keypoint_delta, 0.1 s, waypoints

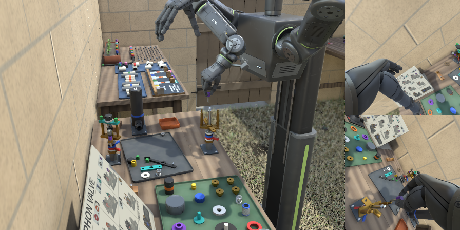R 128 414 1134, -10 98 19, -89 0 -46, 2, tips 13 29 104, 13 50 105, 5 37 53, -9 36 47, -19 35 43. L 12 133 792, 0 100 0, 96 0 29, 81, tips 13 10 103, 18 -89 104, 3 -90 105, -11 -90 102, -24 -88 86. Base. Camera 1522, -1 40 91, 100 3 0

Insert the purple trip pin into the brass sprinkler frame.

R510570498491501495501501496t502513495i502487496m500500500r500500501l501500501 L499500500500501500500500501 B500500500
